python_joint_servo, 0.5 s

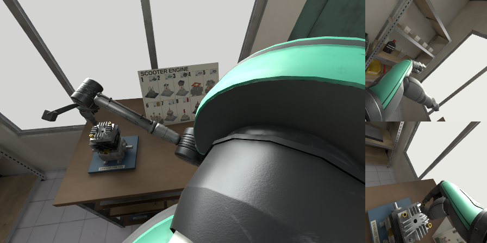R joints 26 14 -17 98 4 -81 25, 564 -185 207, 7 -2 -100, 99 -12 7, 0, tips 16 36 124, 16 56 125, 7 45 63, -10 42 56, -22 42 51. L joints -1 24 51 130 78 -65 55, 402 387 520, 63 -77 -9, -78 -61 -14, 96, tips 15 12 123, 21 -106 124, 4 -106 125, -13 -107 122, -28 -104 102. Torso joints 445. Base. Head -54 48. Camera 47 -64 643, 39 -55 -74, -81 -58 0
right.servo_j([0.450, 0.241, -0.301, 1.710, 0.063, -1.418, 0.433])
right.gripper.move(0.000)
right.move_thumb(0.016, 0.036, 0.124)
right.move_index(0.016, 0.056, 0.125)
right.move_middle(0.007, 0.045, 0.063)
right.move_ring(-0.010, 0.042, 0.056)
right.move_little(-0.022, 0.042, 0.051)
left.servo_j([-0.014, 0.424, 0.889, 2.269, 1.361, -1.138, 0.953])
left.gripper.move(0.096)
left.move_thumb(0.015, 0.012, 0.123)
left.move_index(0.021, -0.106, 0.124)
left.move_middle(0.004, -0.106, 0.125)
left.move_ring(-0.013, -0.107, 0.122)
left.move_little(-0.028, -0.104, 0.102)
torso.move(0.445)
base.move(0.000, 0.000, 0.000)
head.move(-0.948, 0.830)

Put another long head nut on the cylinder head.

right.servo_j([0.437, 0.240, -0.305, 1.695, 0.056, -1.391, 0.438])
right.move_thumb(0.017, 0.046, 0.121)
right.move_index(0.018, 0.046, 0.122)
right.move_ring(-0.010, 0.042, 0.057)
right.move_little(-0.021, 0.041, 0.051)
left.servo_j([-0.014, 0.424, 0.888, 2.268, 1.361, -1.137, 0.952])
